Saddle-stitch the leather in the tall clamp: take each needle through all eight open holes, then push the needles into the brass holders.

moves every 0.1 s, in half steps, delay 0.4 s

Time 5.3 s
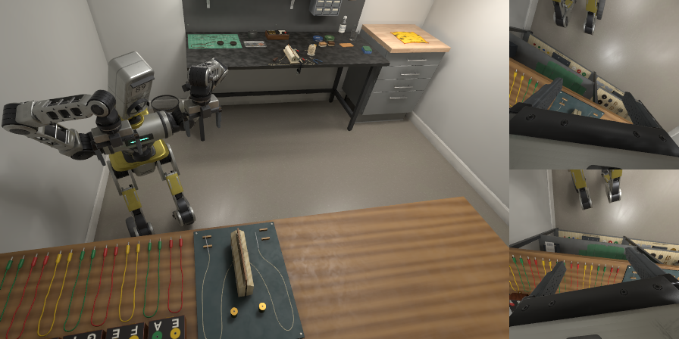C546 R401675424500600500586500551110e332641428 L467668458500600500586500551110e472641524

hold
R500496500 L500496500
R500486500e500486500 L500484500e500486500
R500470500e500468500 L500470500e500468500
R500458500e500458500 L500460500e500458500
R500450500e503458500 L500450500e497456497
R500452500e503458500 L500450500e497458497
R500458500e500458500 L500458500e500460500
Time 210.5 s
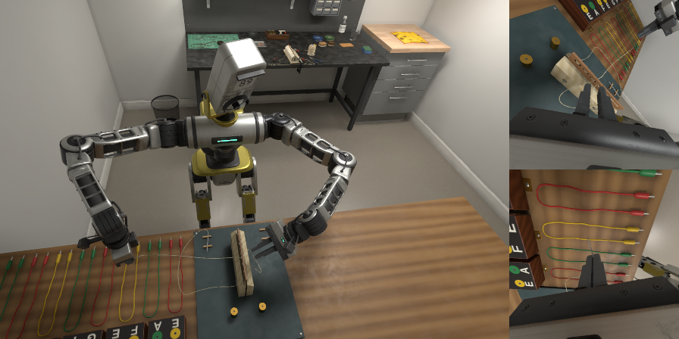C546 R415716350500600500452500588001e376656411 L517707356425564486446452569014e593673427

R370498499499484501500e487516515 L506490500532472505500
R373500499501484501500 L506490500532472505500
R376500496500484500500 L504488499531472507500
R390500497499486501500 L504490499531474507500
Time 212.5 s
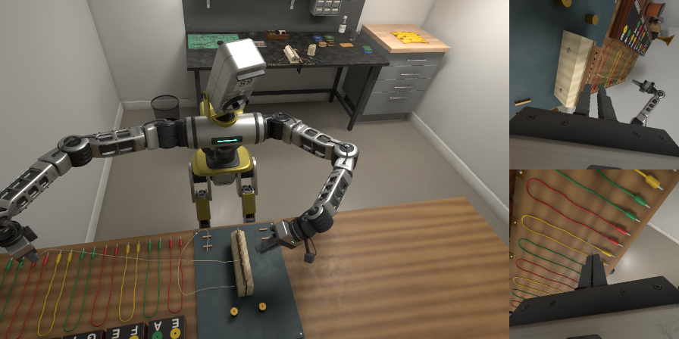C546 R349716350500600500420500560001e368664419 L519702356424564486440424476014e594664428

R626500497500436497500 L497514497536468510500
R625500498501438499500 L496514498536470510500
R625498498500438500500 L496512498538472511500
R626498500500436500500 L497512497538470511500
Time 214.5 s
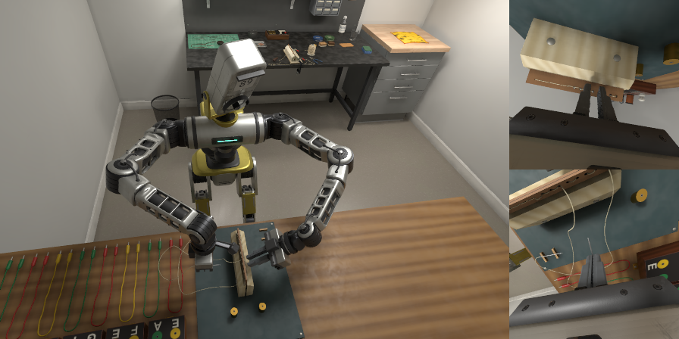C546 R482715348500600500512500401001e419655386 L512715353419557485518501402014e589665423

R514502503
hold
R500498500
hold
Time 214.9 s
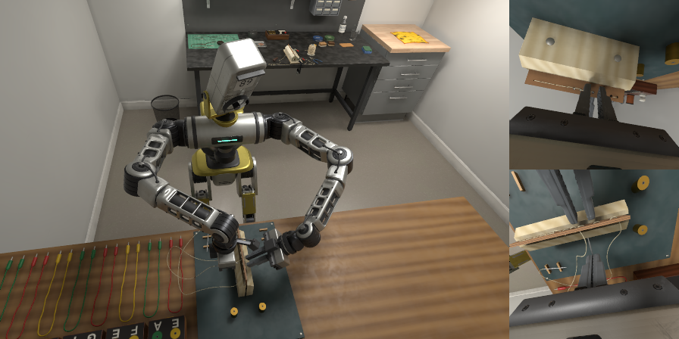C546 R495716349501600500518500402001e431655385 L512716353419557485518500402014e588665422

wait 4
R501500499
R506500500
R508500503
R510500502
R510500502
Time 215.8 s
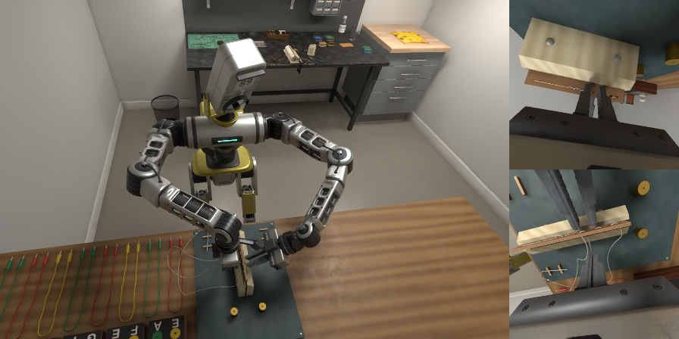C546 R496716350501600500519500402001e433655385 L512716353419557485518500402014e588665422

R510500502
R510500502
R510500502
R510500502
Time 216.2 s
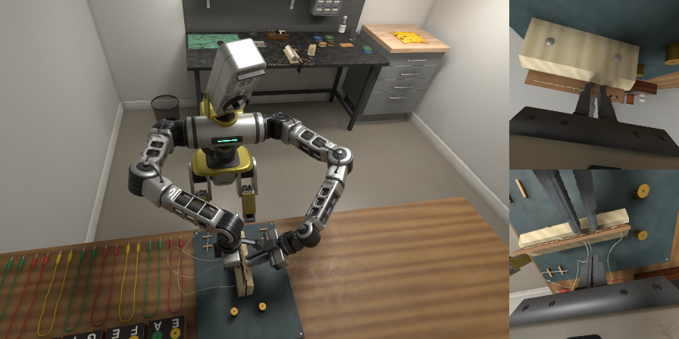C546 R498716350501600500518500402001e435655385 L512716353419557485518500402014e588665422

R511500503
R511500503
R510500502
R510502502
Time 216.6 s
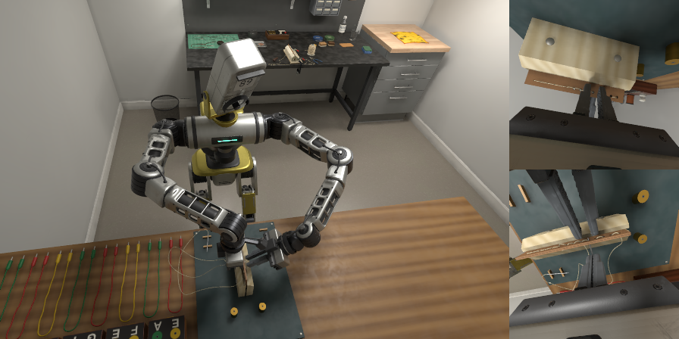C546 R500716350501600500518500402001e437655385 L512716353419557485518500402014e588665422

R510502502
R510500502499500499500
R508500500
R506500500
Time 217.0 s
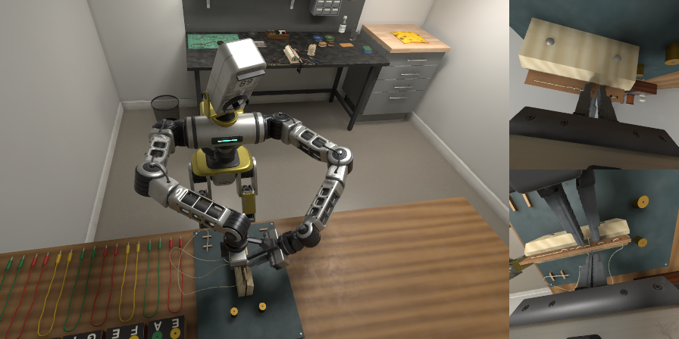C546 R502716351500600500519500402001e439656385 L512716353419557485518500402014e588665422

hold
hold
hold
hold
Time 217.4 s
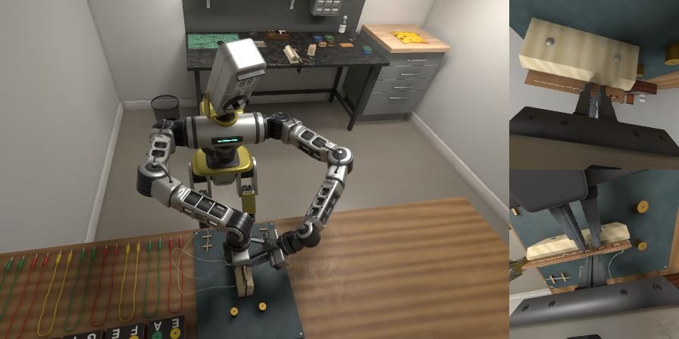C546 R505716351501600500519500402001e440656385 L512716353419557485518500402014e588665422

hold
hold
L500500500500500500486
hold
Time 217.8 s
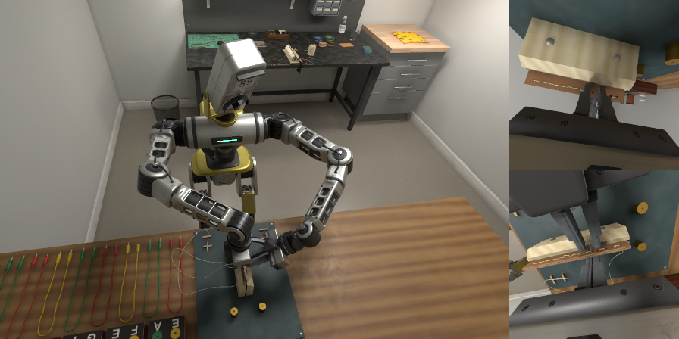C546 R505716351501600500519500402001e441656385 L512716353419557485518500402014e588665422

hold
R500500500
hold
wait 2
R500500500500500500510
